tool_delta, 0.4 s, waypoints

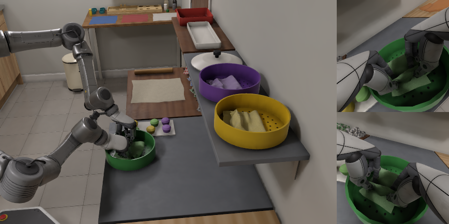R -218 890 1090, 3 93 38, 100 0 -7, 0, tips 17 39 134, 17 62 135, 7 48 76, -11 44 68. L -209 889 1154, -2 98 -17, -99 0 14, 0, tips 17 -41 134, 17 -63 135, 7 -46 76, -11 -44 67. Base. Camera 919, -1 54 84, 100 3 0

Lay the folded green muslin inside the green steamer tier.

R500496500500500500512t498491500i499508500m499500503r500499503 L500503501500500500513t498512501i499494500m500499504r500500504 B500500500
